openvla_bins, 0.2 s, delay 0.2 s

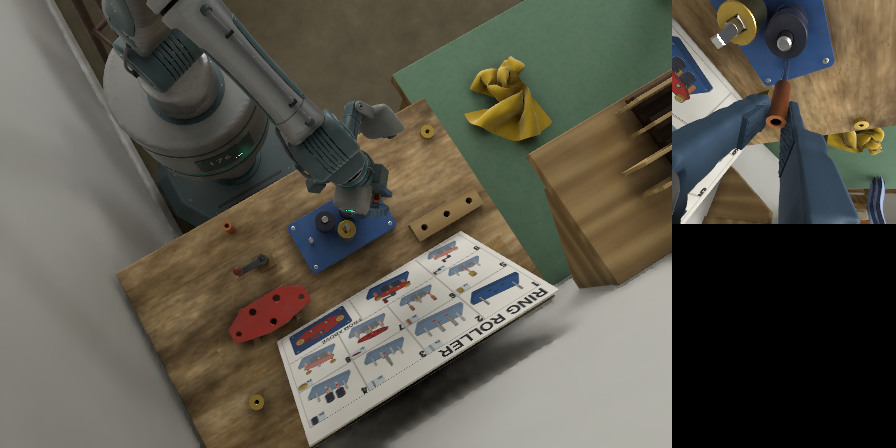R 82 -50 942, 40 23 89, 16 -97 18, 16. Camera 1033, 0 -18 -98

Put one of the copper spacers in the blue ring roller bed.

128 129 132 128 128 128 21
